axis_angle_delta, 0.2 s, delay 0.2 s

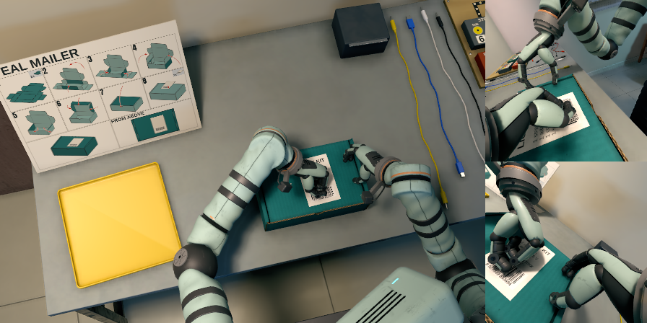R 490 -131 888, 4 24 -97, 100 8 6, 40, tips 13 13 104, 18 66 106, 3 66 106. L 455 -36 864, -48 -1 -88, -14 99 7, 0, tips 29 -54 85, 17 -35 53, 5 -34 53. Base. Camera 106 215 2143, 34 -8 -94, -23 -97 0

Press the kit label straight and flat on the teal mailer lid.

right position: 0.0 -0.1 -1.2; rotation: 0.19 0.98 0.01 1.8; gripper: 3.9; thumb: 0.0 0.0 0.0; middle: 0.0 -0.2 0.2
left position: -2.6 -2.0 -0.5; rotation: 0.65 0.74 -0.14 0.8; thumb: 0.0 0.0 0.0; index: 0.0 0.0 0.1; middle: 0.0 -0.1 0.2
base: 0.0 0.0 0.0
